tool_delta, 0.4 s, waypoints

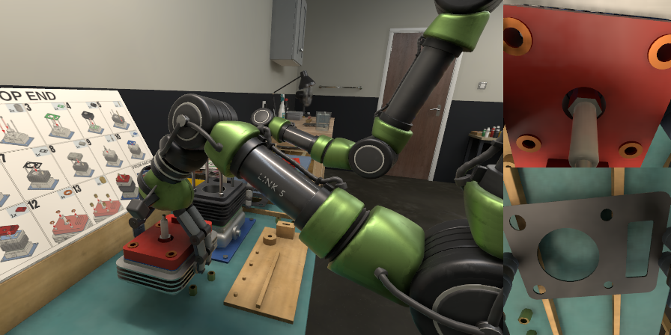R 23 318 793, 0 100 1, 29 -1 96, 122, tips 0 -70 146, 12 70 147, -12 69 147. L -130 269 394, 1 100 0, -95 1 30, 105, tips 0 59 145, 12 -63 147, -12 -63 147. Base. Camera 354, 1 27 96, 100 -4 0

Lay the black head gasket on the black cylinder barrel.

R500501396500500500485t500513504i500489503m500489503 L499499394500500500485t500451494i500542498m500542498 B500500500
